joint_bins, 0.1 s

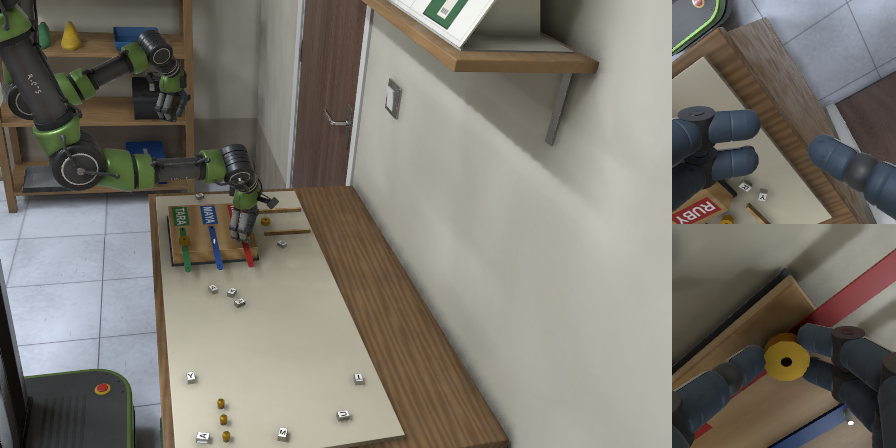R joints -12 11 76 30 -60 128, 557 -71 77, -2 -1 -100, -57 -82 2, 19, tips 0 -19 144, 12 17 145, -12 17 146. L joints 18 -11 124 -21 -78 -147, 413 364 216, 3 -1 -100, 61 79 0, 26, tips 0 22 129, 12 -21 131, -12 -21 131. Torso joints 837. Base. Camera 322 -1465 957, 28 82 -51, 96 -27 10

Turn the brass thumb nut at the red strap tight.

124 126 130 108 134 161 8 128 128 128 128 128 128 128 128 128 128 128 128 128 128 128 53 128 128 128 128 128 128 128 128 128 128 128 128 128
